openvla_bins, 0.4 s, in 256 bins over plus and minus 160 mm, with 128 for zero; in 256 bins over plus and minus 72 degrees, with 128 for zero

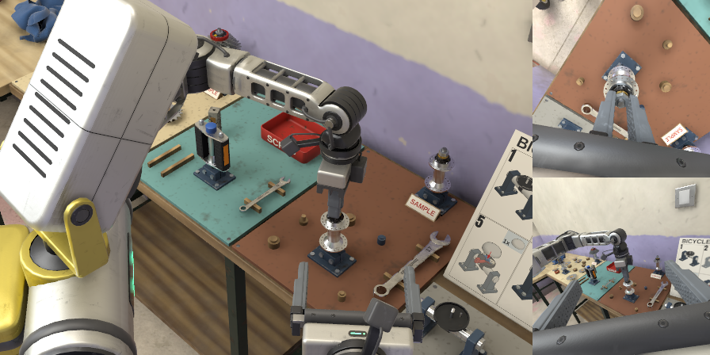R 103 115 841, 9 -60 80, 100 3 -9, 110. L 123 51 1293, 1 75 66, 32 -63 71, 16. Base. Camera 1035, -1 -75 -66

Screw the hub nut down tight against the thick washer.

128 128 128 128 128 128 255 128 128 128 127 60 68 73 128 128 128
